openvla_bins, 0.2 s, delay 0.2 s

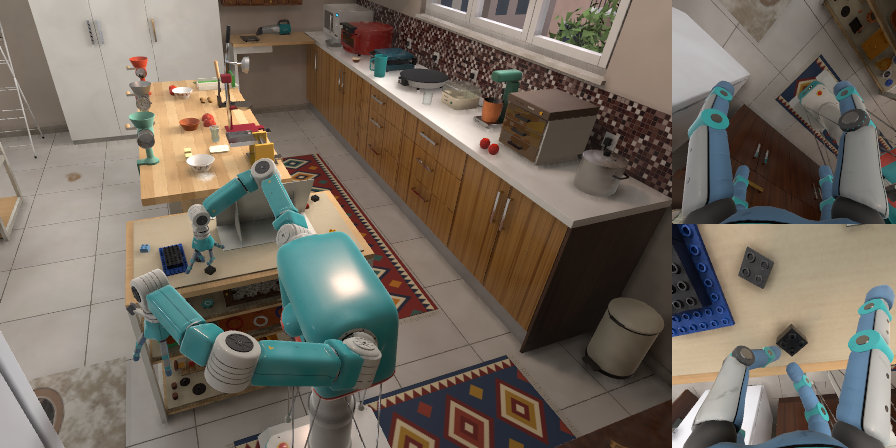R -512 146 1767, -4 83 56, 85 33 -41, 14, tips 0 -14 123, 95 0 109, 0 13 122, -93 0 111. L -436 324 1157, -4 83 55, -35 -53 77, 126, tips 0 73 123, 73 0 123, 0 -73 123, -73 0 123. Base. Camera 1202, 4 -83 -56

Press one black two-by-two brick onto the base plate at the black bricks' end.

128 128 128 127 127 128 32 128 128 128 128 128 128 128 128 128 127 128 127 128 128 128 128 128 128 255 128 128 128 128 128 128 128 128 128 128 128 128 128 128 128
